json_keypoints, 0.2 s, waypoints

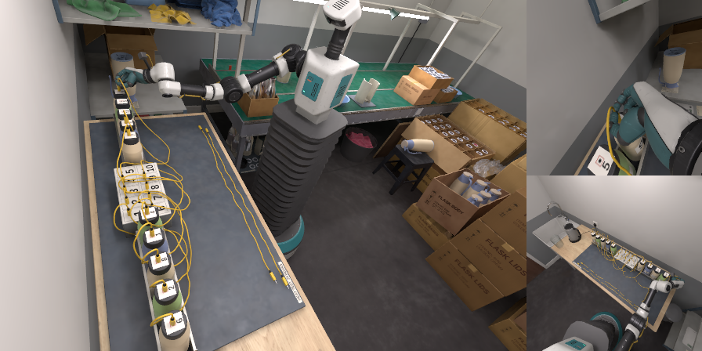R 688 -564 228, 81 -15 -57, -15 -99 5, 0, tips 19 39 104, 20 53 106, 7 45 63, -11 43 56, -22 42 51. Base. Camera 1122 546 870, -62 -39 -68, -68 71 21
{"arm": {"points": [591.2, -546.0, 296.0, 689.9, -554.0, 227.5, 686.9, -573.7, 228.4], "thumb": [18.8, 38.9, 103.9], "index": [19.6, 52.9, 106.1], "middle": [6.8, 45.1, 62.7], "ring": [-10.5, 43.3, 55.5], "little": [-22.0, 41.9, 50.9]}, "base": [0.0, 0.0, 0.000]}

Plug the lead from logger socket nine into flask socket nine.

{"arm": {"points": [590.9, -546.5, 281.5, 688.5, -554.2, 211.5, 685.5, -573.9, 212.3], "thumb": [20.0, 56.1, 94.3], "index": [22.3, 37.6, 96.4], "middle": [6.8, 44.3, 63.3], "ring": [-10.8, 43.7, 55.2], "little": [-21.4, 41.6, 51.4]}}
